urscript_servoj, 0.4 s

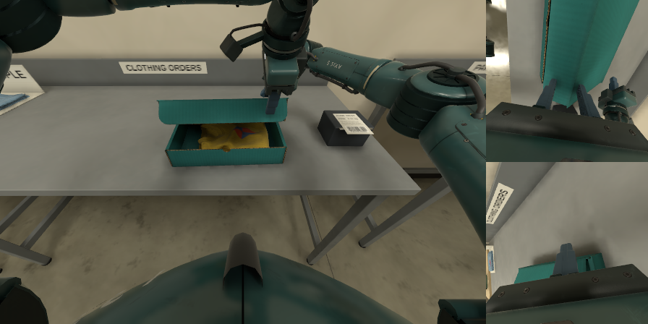R joints 97 14 -100 41 -65 47 29, 743 -80 96, 53 45 -71, 2 -85 -53, 0. L joints 123 3 -98 81 -79 84 -12, 483 -62 188, 38 1 -92, 92 2 38, 40. Torso joints 271. Base. Head 0 45. Camera 110 0 362, 71 0 -71, 0 -100 0
servoj([1.6947, 0.2498, -1.7429, 0.7073, -1.1425, 0.8278, 0.5000]) # right
rq_move(255) # right
servoj([2.1415, 0.0457, -1.7148, 1.4119, -1.3758, 1.4741, -0.2115]) # left
rq_move(162) # left
set_torso([0.271])
set_base([0.000, 0.000, 0.0000])
set_head([-0.0006, 0.7870])

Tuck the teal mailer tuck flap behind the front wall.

servoj([1.6782, 0.2145, -1.7242, 0.6478, -1.1257, 0.8454, 0.4594]) # right
servoj([2.1405, 0.0462, -1.7159, 1.4125, -1.3777, 1.4725, -0.2119]) # left
set_base([0.000, 0.000, -0.0002])
